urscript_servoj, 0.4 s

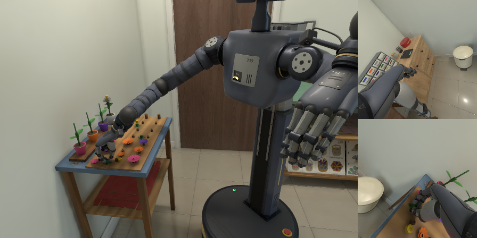R joints 51 33 -63 80 20 -75 75, 654 -241 30, 4 -2 -100, 88 -48 4, 6, tips 15 38 124, 23 59 126, 6 59 125, -9 40 61, -21 40 55. L joints 17 74 23 117 78 -100 21, 423 440 360, 0 0 -100, -100 0 0, 96, tips 15 12 123, 21 -106 124, 4 -106 125, -13 -107 122, -28 -104 102. Torso joints 674. Base. Camera 803 624 588, -46 -78 -43, -85 53 -5
servoj([0.8982, 0.5680, -1.0999, 1.3969, 0.3541, -1.3151, 1.3070]) # right
rq_move(240) # right
set_thumb([0.015, 0.038, 0.124]) # right
set_index([0.023, 0.059, 0.126]) # right
set_middle([0.006, 0.059, 0.125]) # right
set_ring([-0.009, 0.040, 0.061]) # right
set_little([-0.021, 0.040, 0.055]) # right
servoj([0.3047, 1.2907, 0.4090, 2.0496, 1.3598, -1.7390, 0.3579]) # left
rq_move(0) # left
set_thumb([0.015, 0.012, 0.123]) # left
set_index([0.021, -0.106, 0.124]) # left
set_middle([0.004, -0.106, 0.125]) # left
set_ring([-0.013, -0.107, 0.122]) # left
set_little([-0.028, -0.104, 0.102]) # left
set_torso([0.674])
set_base([0.000, 0.000, 0.0000])

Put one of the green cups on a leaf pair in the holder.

servoj([0.9238, 0.5848, -1.1155, 1.4234, 0.3793, -1.3354, 1.3124]) # right
rq_move(255) # right
set_thumb([0.016, 0.045, 0.122]) # right
set_index([0.023, 0.055, 0.124]) # right
set_middle([0.006, 0.055, 0.123]) # right
set_ring([-0.009, 0.040, 0.058]) # right
set_little([-0.021, 0.040, 0.053]) # right
servoj([0.3071, 1.2934, 0.4079, 2.0487, 1.3624, -1.7391, 0.3587]) # left
set_torso([0.673])
set_base([0.000, 0.000, 0.0001])
